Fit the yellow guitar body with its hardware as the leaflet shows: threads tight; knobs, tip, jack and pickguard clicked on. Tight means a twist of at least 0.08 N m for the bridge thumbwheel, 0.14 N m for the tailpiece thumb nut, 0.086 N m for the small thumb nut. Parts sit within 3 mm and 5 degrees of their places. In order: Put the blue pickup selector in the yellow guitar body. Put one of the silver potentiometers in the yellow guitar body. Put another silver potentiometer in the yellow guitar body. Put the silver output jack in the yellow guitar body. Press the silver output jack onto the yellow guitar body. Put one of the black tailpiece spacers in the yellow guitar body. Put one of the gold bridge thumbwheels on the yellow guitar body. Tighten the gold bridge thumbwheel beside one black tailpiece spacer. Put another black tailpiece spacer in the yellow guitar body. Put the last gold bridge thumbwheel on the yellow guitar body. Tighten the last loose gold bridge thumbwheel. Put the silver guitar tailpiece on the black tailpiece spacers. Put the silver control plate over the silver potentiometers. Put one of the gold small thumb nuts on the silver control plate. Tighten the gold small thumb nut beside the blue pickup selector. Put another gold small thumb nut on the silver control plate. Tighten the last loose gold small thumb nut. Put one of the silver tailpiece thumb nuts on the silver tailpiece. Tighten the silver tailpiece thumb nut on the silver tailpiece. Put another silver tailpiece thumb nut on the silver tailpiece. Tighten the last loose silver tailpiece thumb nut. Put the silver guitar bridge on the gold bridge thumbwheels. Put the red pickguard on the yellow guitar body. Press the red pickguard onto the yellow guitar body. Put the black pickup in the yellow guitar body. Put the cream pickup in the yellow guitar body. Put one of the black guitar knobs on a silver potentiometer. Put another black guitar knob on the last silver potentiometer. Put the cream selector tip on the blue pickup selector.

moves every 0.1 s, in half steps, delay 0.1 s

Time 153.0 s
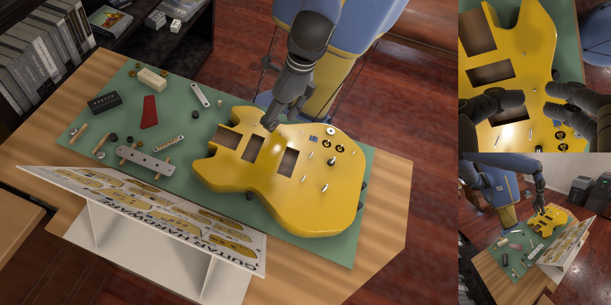C558 R540652372500600500563500577024t500476658i515522661m485522660e476532451

R405498572502454501500e432488584
R405500572502452501500e435490587
R405498571502452501500e441490589
R407498571502454501500e445494589
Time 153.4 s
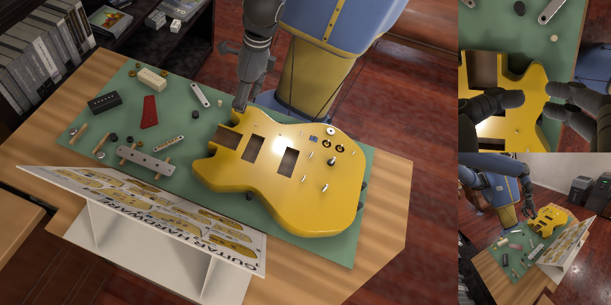C558 R519652387500600499533500594024t500476658i515522661m485522660e461528470

R405496572502454501500e446496593
R405496572502454501500e450498593
R405498572502452501500e453500596
R406498573502452501500e458504595
